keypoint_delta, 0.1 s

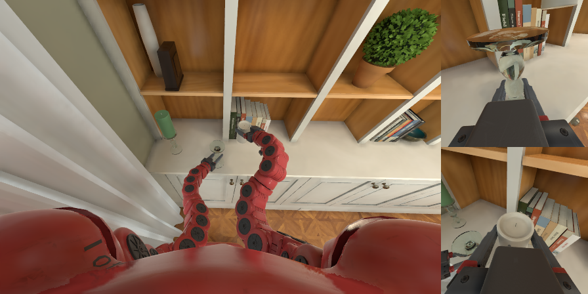R 122 573 550, -36 45 82, 92 0 40, 65. L -13 779 520, 50 31 81, 85 0 -52, 32. Camera 865, 0 80 60, 100 0 0

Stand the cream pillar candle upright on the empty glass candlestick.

R441481490483498481463499495 L500500500495501502503500497
